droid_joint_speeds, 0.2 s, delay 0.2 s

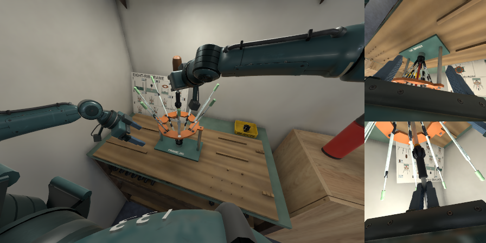R joints 117 2 -105 88 72 -39 61, 520 187 1132, 58 58 -58, -71 71 0, 8. L joints 102 93 -114 120 100 -47 -29, 403 327 936, 38 -44 -81, 75 66 0, 96. Torso joints 391. Base. Head 19 40. Camera 110 28 1329, 72 25 -64, 33 -95 0

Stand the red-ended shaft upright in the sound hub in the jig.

[-0.03, 0.00, -0.01, 0.01, -0.06, 0.01, 0.04, 1.00, 0.00, 0.00, 0.00, 0.00, 0.00, 0.00, 0.00, 0.13, 0.000, 0.000, 0.000, 0.00, 0.00, 0.00]
